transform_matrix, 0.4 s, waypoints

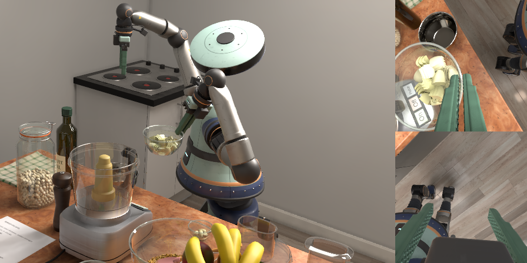R 382 -232 1310, 0 0 -100, 0 -100 0, 80. L 242 316 1254, 33 -37 -87, -92 -35 -20, 5. Camera 601 1964 1901, -23 -91 -36, -97 21 8
right matrix: 1.000 0.000 0.000 0.382 0.000 -1.000 -0.001 -0.232 0.000 0.001 -1.000 1.310; gripper: 0.080
left matrix: 0.232 -0.916 0.329 0.242 -0.863 -0.350 -0.365 0.316 0.449 -0.199 -0.871 1.254; gripper: 0.005

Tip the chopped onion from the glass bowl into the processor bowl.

right matrix: 1.000 0.000 0.000 0.382 0.000 -1.000 0.000 -0.232 0.000 0.000 -1.000 1.310
left matrix: 0.437 -0.789 0.431 0.281 -0.700 -0.600 -0.387 0.320 0.564 -0.133 -0.815 1.337; gripper: 0.000
